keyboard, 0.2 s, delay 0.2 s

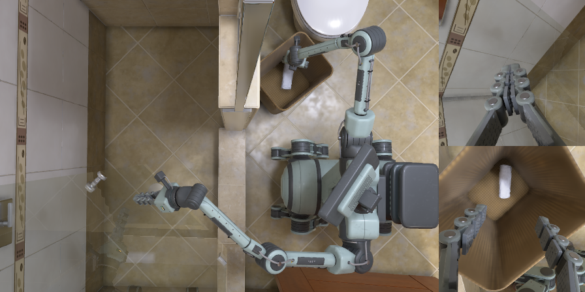R 285 1805 398, 14 99 9, 95 -11 -28, 72. L -303 1317 -155, -82 57 -10, 36 63 69, 0. Camera 2293, -3 100 1, 100 3 0

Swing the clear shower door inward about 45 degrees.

L> d41 r4 w11 z40
